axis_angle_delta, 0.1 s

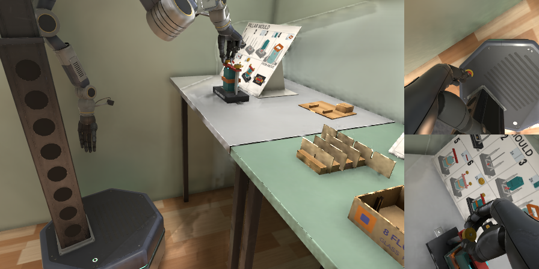R 549 -129 940, -1 0 -100, 95 30 -1, 18, tips 16 31 123, 24 63 125, 7 66 126, -10 40 59, -21 39 53. L 42 153 564, -16 -71 -69, 2 -70 72, 96, tips 15 12 123, 21 -106 124, 4 -106 125, -13 -107 122, -28 -104 102. Base. Camera -107 -953 1109, 50 75 -43, 84 -55 1

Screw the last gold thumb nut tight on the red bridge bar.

right position: 0.1 -0.1 0.0; rotation: -0.01 -0.02 -1.00 26.2; gripper: 0.4; thumb: -0.1 0.4 -0.1; index: -0.1 -0.4 -0.1; middle: 0.0 -0.7 -0.2; ring: 0.0 0.1 -0.1; little: 0.0 0.0 -0.1
left position: 0.0 0.0 0.0
base: 0.0 0.0 0.0
